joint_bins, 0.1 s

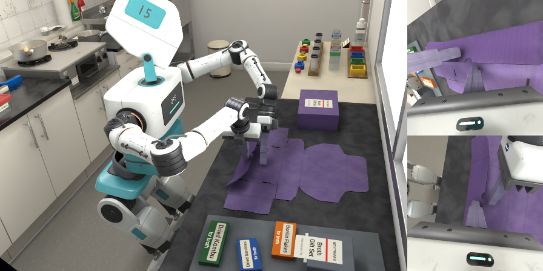R joints 102 39 -91 107 -72 72 -22, 427 -49 54, 1 38 -93, 100 -1 1, 0. L joints 108 25 -112 91 124 -49 52, 488 -25 16, 2 -51 -86, 1 86 -51, 0. Torso joints 198. Base. Camera 674 -1189 832, -29 81 -51, 95 29 -8

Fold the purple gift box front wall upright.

131 132 130 141 129 128 138 1 128 128 128 128 128 128 128 0 128 128 128 128
